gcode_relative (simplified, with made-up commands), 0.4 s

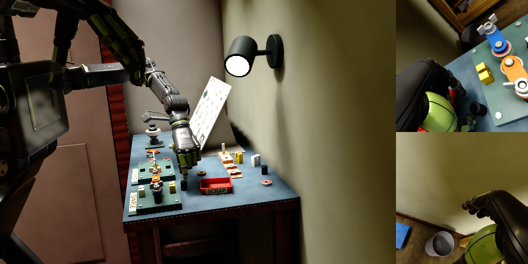R 442 -488 417, -1 0 -100, 100 0 -1, 96, tips 15 -12 123, 21 106 124, 4 106 125, -13 107 122, -28 104 102. L 473 53 59, 0 0 -100, -32 95 0, 17, tips 15 -24 124, 16 -69 125, 6 -43 74, -10 -40 66, -22 -39 60. Base. Camera 613 -960 459, -8 96 -26, 99 6 -8

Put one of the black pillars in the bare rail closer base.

T2 G91 G1 X-2.1 Y1.1 Z-22.9 A0.0 B0.0 C0.0 S17.5
